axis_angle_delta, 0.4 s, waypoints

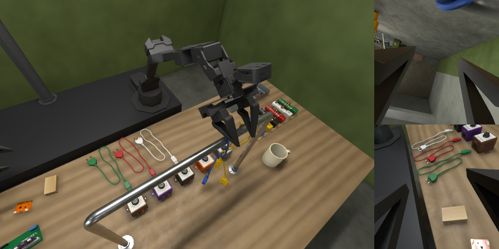R 246 -118 216, 20 88 -43, 98 -18 9, 66. L 660 430 449, 82 -2 -57, -1 100 -5, 48. Camera 763 170 782, -47 40 -79, 56 82 8

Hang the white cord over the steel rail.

right position: 0.0 0.0 0.0
left position: -8.7 0.8 3.7; rotation: 0.78 0.37 -0.51 5.8
